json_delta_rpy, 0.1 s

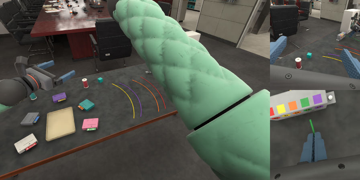R 862 -599 821, 35 0 -94, -1 -100 0, 2. L 766 33 1025, 65 -75 -7, -75 -64 -18, 110. Camera 142 -35 1327, 72 -33 -62, -42 -91 0

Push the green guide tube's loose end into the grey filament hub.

{"right": {"position": {"x": 2.2, "y": 0.4, "z": 0.0}, "rotation": {"roll": 0.0, "pitch": 0.0, "yaw": -0.8}, "grip": 0.00}}
